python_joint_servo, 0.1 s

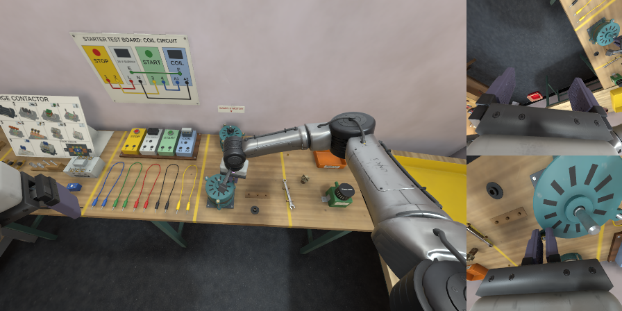R joints 72 49 -95 100 74 -73 -77, 501 -262 119, 0 0 -100, 76 66 0, 9. L joints 111 38 -85 109 112 -101 74, 448 143 493, 0 0 -100, 0 -100 0, 94. Torso joints 422. Base. Camera 218 -44 762, 47 -35 -81, -60 -80 0
right.servo_j([1.251, 0.850, -1.666, 1.745, 1.296, -1.282, -1.340])
right.gripper.move(0.009)
left.servo_j([1.932, 0.665, -1.487, 1.910, 1.947, -1.758, 1.294])
left.gripper.move(0.094)
torso.move(0.422)
base.move(0.000, 0.000, 0.000)

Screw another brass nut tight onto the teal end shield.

right.servo_j([1.211, 0.847, -1.610, 1.744, 1.276, -1.312, -0.840])
right.gripper.move(0.000)
left.servo_j([1.932, 0.665, -1.487, 1.910, 1.947, -1.759, 1.293])
